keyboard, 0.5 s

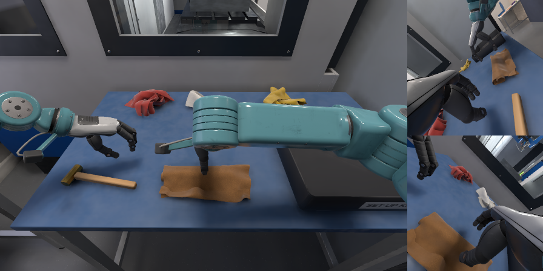R 2 371 318, 0 100 0, 0 0 100, 66, tips 15 6 124, 21 88 125, 4 87 125. L -218 380 350, 23 97 11, -88 25 -41, 30, tips 15 -24 124, 21 -69 126, 4 -69 126. Base. Head 0 43. Camera 457, 0 68 73, 100 0 0

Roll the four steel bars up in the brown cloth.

R> f10 x10 thumb 0 4 0 index 0 -4 0 middle 0 -4 0 L> x1
